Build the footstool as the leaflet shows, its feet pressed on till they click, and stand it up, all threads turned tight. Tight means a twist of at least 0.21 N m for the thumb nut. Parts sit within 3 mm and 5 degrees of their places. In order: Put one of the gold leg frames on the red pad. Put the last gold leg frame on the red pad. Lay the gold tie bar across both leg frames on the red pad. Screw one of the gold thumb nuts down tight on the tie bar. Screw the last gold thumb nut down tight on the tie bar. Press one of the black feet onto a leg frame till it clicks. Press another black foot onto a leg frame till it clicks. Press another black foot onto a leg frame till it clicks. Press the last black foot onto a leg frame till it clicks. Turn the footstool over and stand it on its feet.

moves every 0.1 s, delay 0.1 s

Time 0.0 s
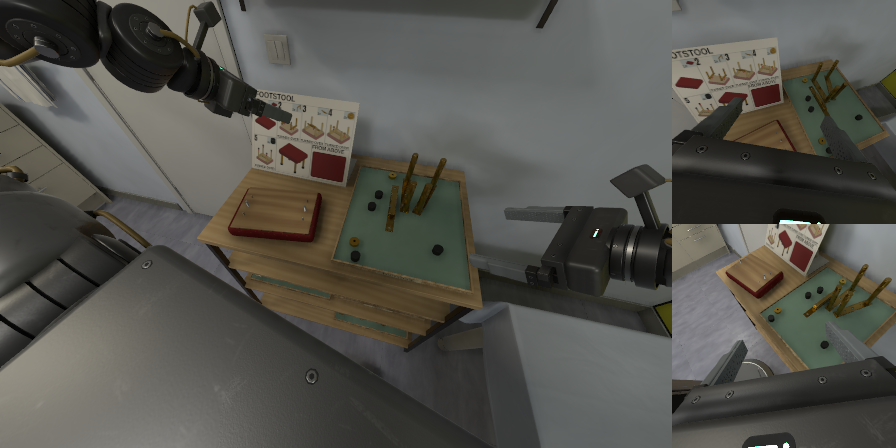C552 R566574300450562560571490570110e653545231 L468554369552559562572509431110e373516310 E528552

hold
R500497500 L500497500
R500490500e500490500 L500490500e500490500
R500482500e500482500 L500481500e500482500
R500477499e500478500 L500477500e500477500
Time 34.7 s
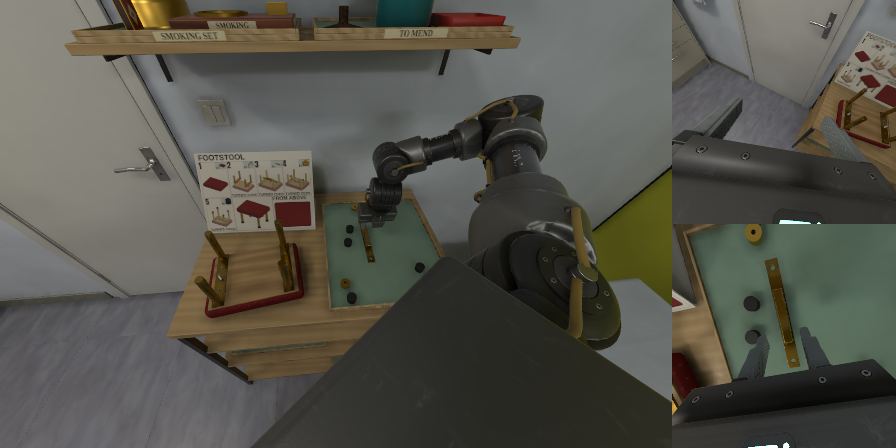C546 R532639380497594534600500509044e588546359 L358556243460559571590509543110e380519133 E459546

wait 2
R500505501
R499510503
R499520507e497513503
R499527510e497518502
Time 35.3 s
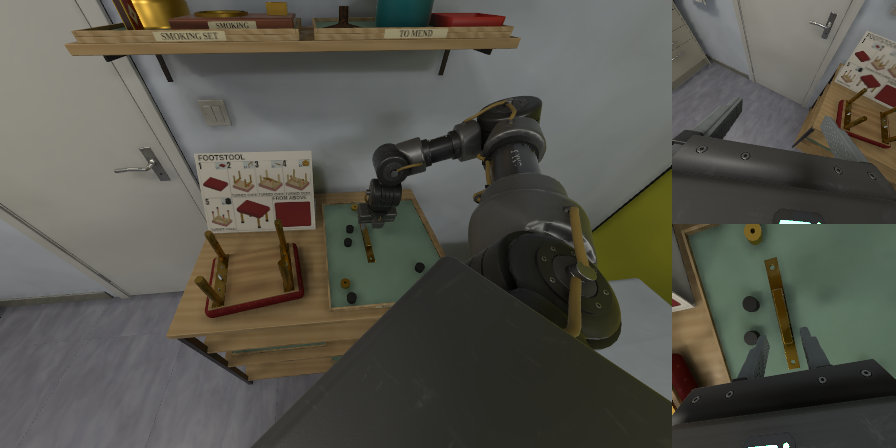C546 R532641380497594534600500509044e588547360 L358556243460559571590509543110e380519133 E459546

R499532511e495519503
R498532511e493515504
R499528509e492512503
R499522508e493508503
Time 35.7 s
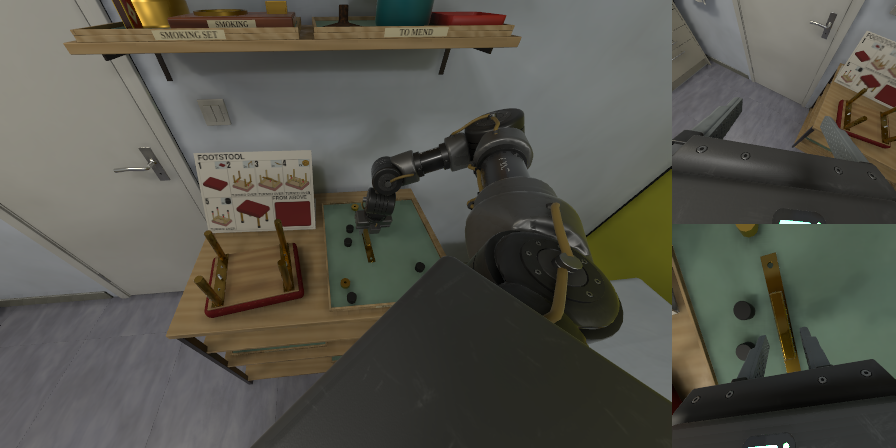C546 R531653384497594533600499509044e585554361 L358555243460559571590509543110e380519133 E459546

R500516505
R499510503
hold
hold
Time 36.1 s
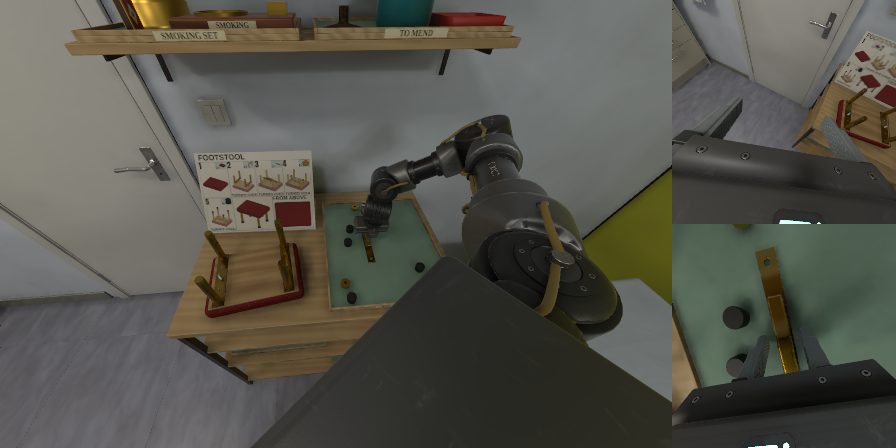C546 R531660387497594534600500509044e582557362 L358555243460559571590509543110e380519133 E459546

hold
R500500500500500500460
R500500500500500500460
R500500500500500500460
R500500500500500500463
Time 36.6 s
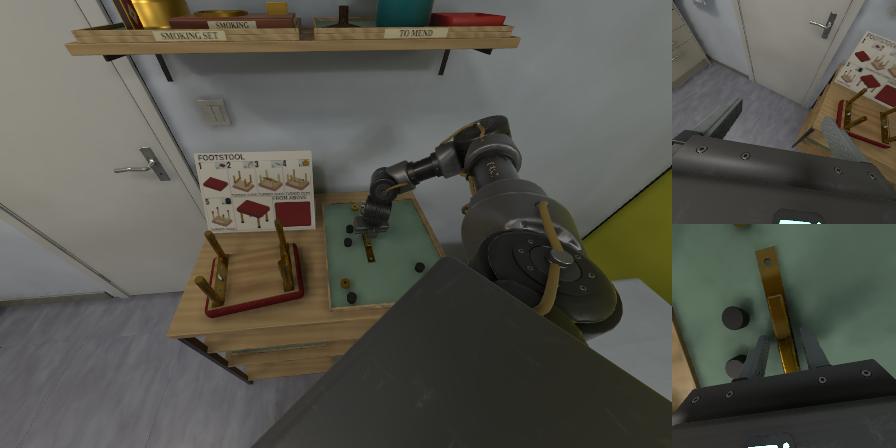C546 R531661387497594534600500509037e582557362 L358555243460559571590509543110e380519133 E459546

hold
hold
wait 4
R500497500
R500493500
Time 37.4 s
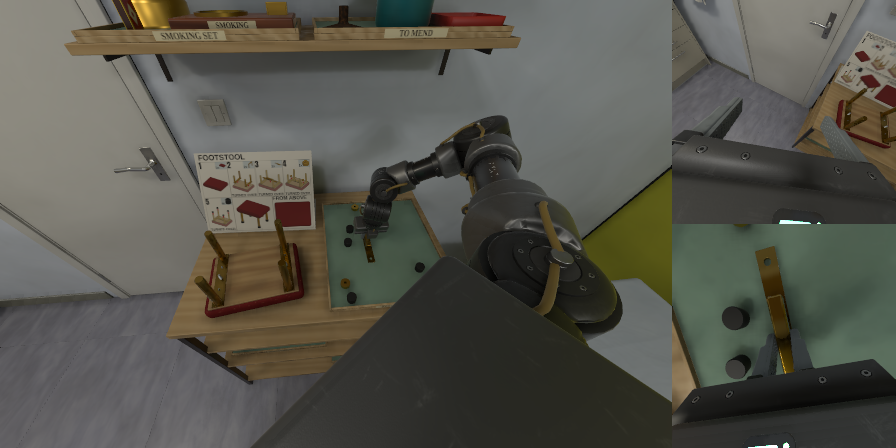C546 R531661387497594534600500509019e582557362 L358555243460559571590509543110e380519133 E459546

R498486498500498500500
R496481495500497500500
R490474491500494500500
R485470486500490500500
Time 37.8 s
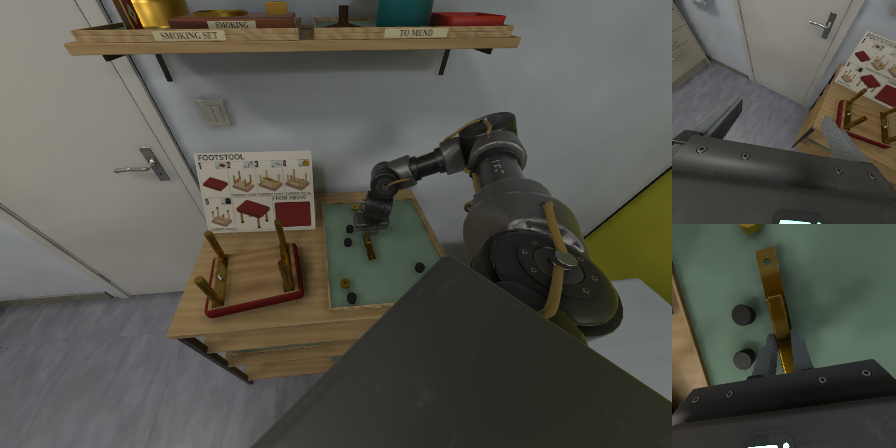C546 R530655386496594534599500512019e584555361 L358555243460559571590509543110e380519133 E459546

R479468481500486500500
R475468476500484500500
R472468474500482500500e489484504
R471469473500481500500e487481504
